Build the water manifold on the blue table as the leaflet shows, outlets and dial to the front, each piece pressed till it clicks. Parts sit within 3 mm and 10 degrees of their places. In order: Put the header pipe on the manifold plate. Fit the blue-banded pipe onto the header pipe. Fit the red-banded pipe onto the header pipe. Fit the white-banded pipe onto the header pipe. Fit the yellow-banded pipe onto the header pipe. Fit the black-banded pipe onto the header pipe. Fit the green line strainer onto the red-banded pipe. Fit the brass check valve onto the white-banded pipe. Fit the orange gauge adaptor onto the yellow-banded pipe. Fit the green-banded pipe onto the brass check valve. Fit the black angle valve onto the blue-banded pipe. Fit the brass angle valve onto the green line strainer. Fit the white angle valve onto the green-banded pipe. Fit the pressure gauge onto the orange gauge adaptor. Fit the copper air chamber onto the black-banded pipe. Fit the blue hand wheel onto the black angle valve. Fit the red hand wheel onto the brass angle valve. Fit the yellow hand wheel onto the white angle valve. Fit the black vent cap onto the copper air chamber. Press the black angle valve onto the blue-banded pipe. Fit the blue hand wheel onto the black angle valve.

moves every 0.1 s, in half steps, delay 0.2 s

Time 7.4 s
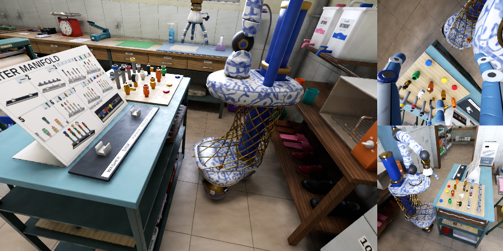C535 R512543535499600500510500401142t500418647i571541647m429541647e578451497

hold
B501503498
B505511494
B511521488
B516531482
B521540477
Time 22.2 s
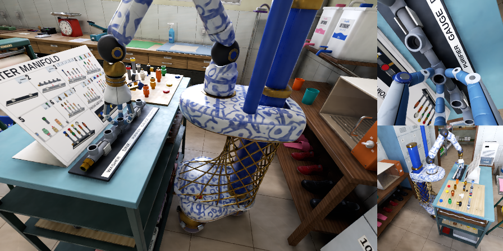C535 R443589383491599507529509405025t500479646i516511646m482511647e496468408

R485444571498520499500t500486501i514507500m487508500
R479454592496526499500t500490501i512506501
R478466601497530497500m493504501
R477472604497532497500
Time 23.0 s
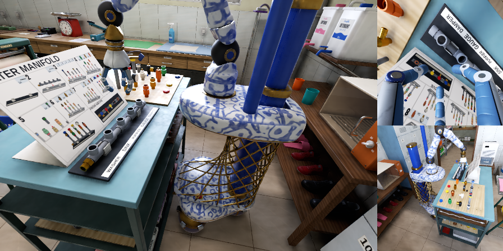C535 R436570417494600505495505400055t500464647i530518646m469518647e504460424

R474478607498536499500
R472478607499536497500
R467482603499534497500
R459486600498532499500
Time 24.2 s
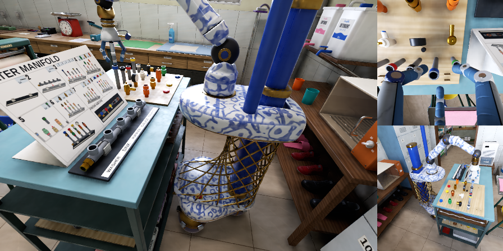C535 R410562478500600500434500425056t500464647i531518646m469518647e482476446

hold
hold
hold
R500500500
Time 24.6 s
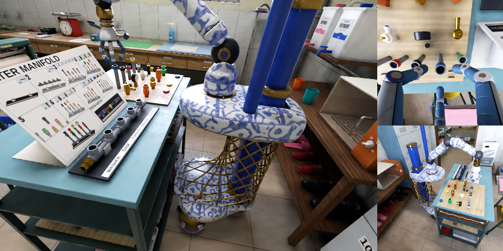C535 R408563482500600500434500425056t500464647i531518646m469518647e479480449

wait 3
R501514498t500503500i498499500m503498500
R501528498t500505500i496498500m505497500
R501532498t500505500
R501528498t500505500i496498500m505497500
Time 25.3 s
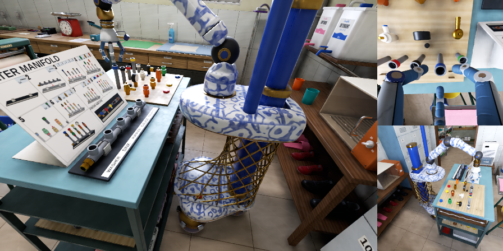C535 R408565482500600500434500425053t500466647i530517646m470517647e479480449

R501520498t500505500i496498500m505497500
R500514500t500505500i496498500m505497500
Rt500505500i496498500m505497500
Rt500505500i496498500m505497500
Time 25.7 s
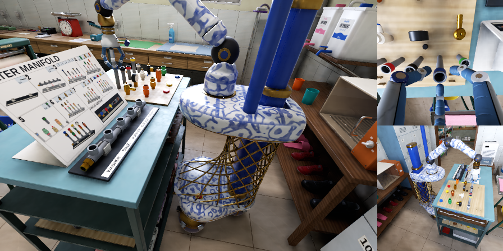C535 R408570481500600500434500425040t500472647i526515646m476514647e478481449

Rt500505500i496498500m505497500
Rt500505500i496498500m505497500
Rt500505500i496498500m505497500
Rt500505500i496497500m505497499
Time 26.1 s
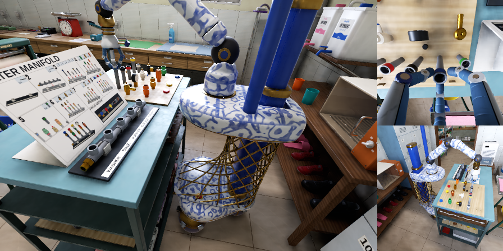C535 R408571481500600500434500425028t500479647i521512646m482510647e478482449

Rt500501500i499499500m502499499
Rt500508496i489493495m512493494
Rt500516491i480488488m521488487
Rt500521488i474485482m526485481
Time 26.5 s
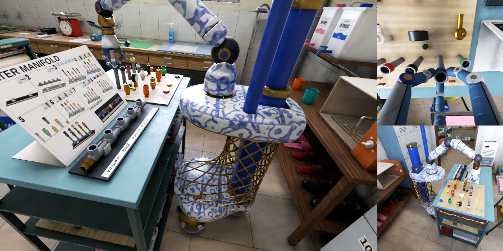C535 R408571481500600500434500425023t500481647i519511647m484509647e478482449

Ri474485483m525486482
Rt500519490
R501486498m524487484
R503460497
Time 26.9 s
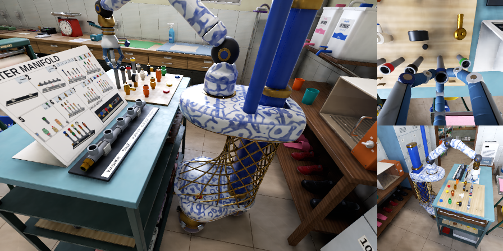C535 R408571481500600500434500425019t500483646i518511646m486507646e478482449

R512440479e521472478
R523432453
R534438429
R542448420
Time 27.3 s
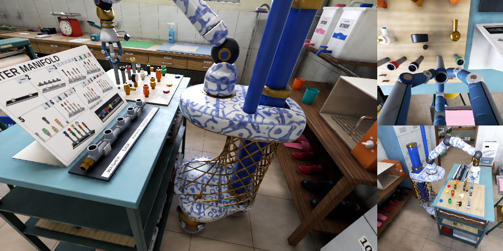C535 R410562478500600500433500425019t500483646i518511646m486507646e480478447

R545456412501502498500
R544464410
R541470404
R536478402
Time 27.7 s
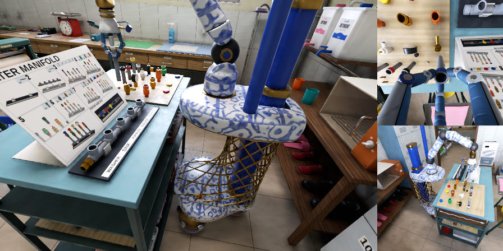C535 R418551460499600501433500426019t500483646i518511646m486507646e492467438

R529482398498502499500
R523488396
R517492395
R513494394
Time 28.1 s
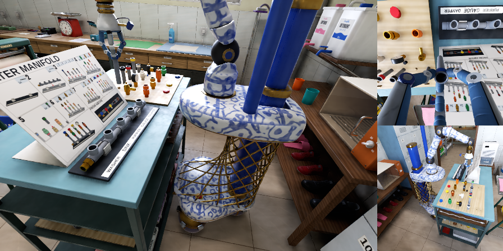C535 R426546438499600500432500427019t500483646i518511646m486507646e502460431

R511494393
R511496395500502500500
R509496395
R508496392m525488484
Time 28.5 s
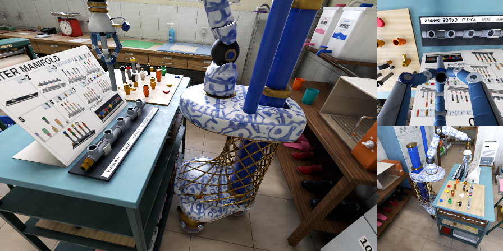C535 R428545415500600500432500427019t500483646i518511646m486507646e506459425

R509496395
R509496395498502499500
R509498395
R509500395e487518453
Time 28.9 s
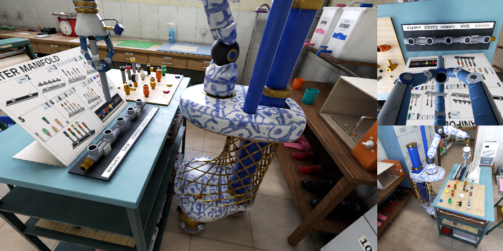C535 R430544392500600501431500427019t500483646i518511646m486508646e505460418

R509500393
R509500395
R507502398500502500500
R507508400
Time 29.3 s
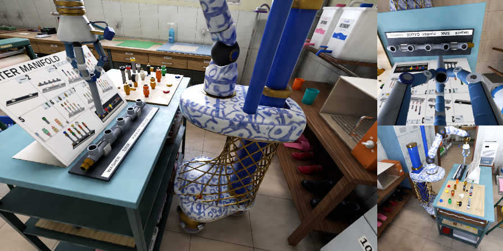C535 R432544368500600500431500428019t500483646i518511646m486508646e502464409

R508516414
R506524432
R504528455497500501500
R502528477
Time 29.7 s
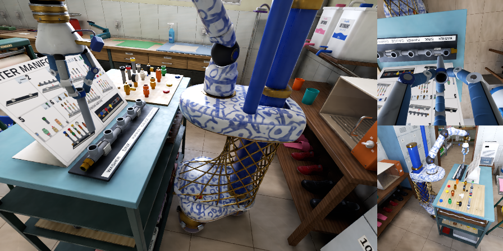C535 R434547348500600501430501429019t500483646i518511646m486508646e498472398

R502520494
R500510500
hold
hold
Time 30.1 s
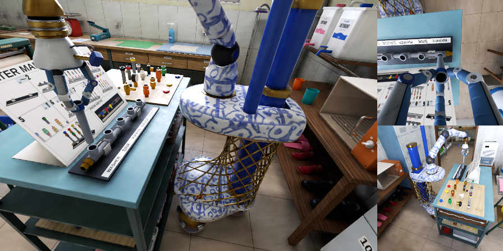C535 R434552344500600500430500429019t500483646i518511646m486508646e496475394

hold
hold
R499508504496512499500
R496518505495522496500
R497522503497518497500t501519490m524489485
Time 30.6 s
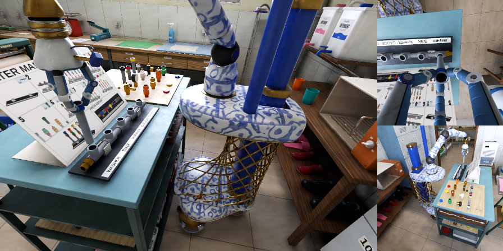C535 R434552344500600500429500429019t500483646i518511646m486508646e496475394

R499524502498506499500
R502520501
R500516500
R500510500
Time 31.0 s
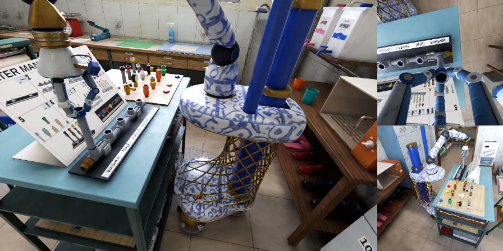C535 R434557344501600497423499437019t500483646i518511646m487508646e495475394

hold
hold
hold
R500508500t501522487i470483479m527486481
R500516500t501524486i468482476m530485478
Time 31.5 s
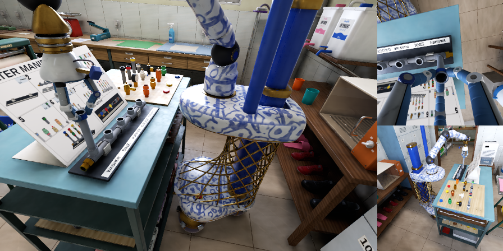C535 R434559344501600497423499437019t500483646i518511646m487508646e495476394

R500520500t501524485i467482475
R500520500t501524485
R500524500t501523486i468481476
R500528500t500523486i469481478m531482476
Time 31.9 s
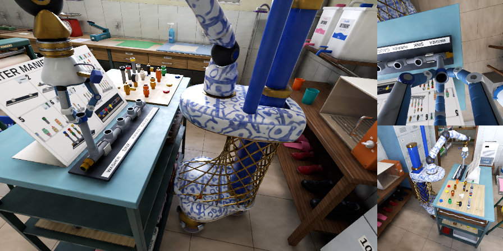C535 R434561344501600497423499437019t500484645i518511646m487508646e495476394

hold
R500526500
hold
hold
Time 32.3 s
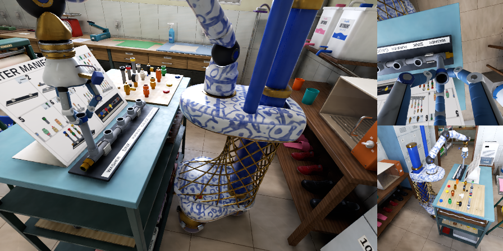C535 R434562344501600496423498437019t500484644i518511645m487507645e494476394

R500516500
R500506500
R500500500
R500496500
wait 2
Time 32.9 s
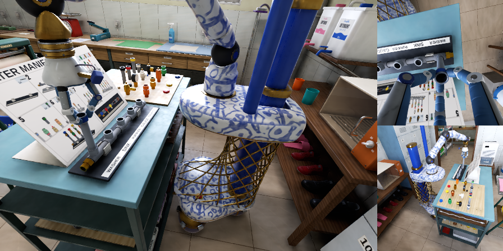C535 R434562344501600497423499437019t500484645i518511645m487507645e495476394

R500500500t500519490i475486485m524487483
Rt500507497i491495496m509495495
Rt500499500i500500501m499500500
R499494502t500499500i501500500m499500500
R499472504t500499500i501501500m499501500
R498452510t500499499i501501499m499501499
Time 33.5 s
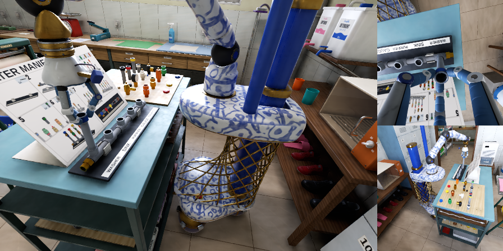C535 R434561344501600497423499437023t500481646i520511646m485508646e495476394

R498450540t500494499i504503499m494504500
R495462573t500488501i510506501m488508501
R493480595500498500500t500486501i511506501m486508501
R491496605502496501500t500490501i507504500
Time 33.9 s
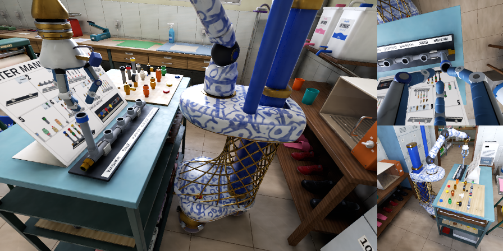C535 R433552350501600497423499437030t500477645i523513646m482510646e496473397

R491506607i503501500m494503500
R490508609501498498500t500497500m497502500
R490510609501496498500
R491512607
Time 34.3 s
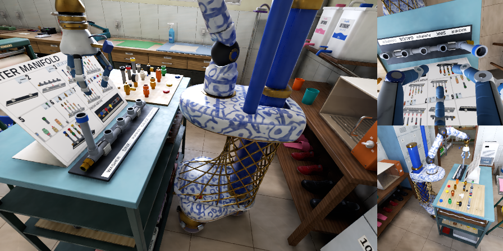C535 R431552373501600497424499435054t500465646i531518646m470517646e500466408

R491512607502498501500
R490512609502498501500e505492527
R491512607502496501500
R491514607
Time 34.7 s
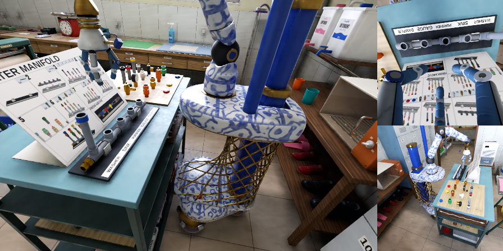C535 R429554397501600497425499433056t500464646i532518646m469518646e501462418

R491514607503498499500
R491514607503496499500
R490514609502496501500
R490514609
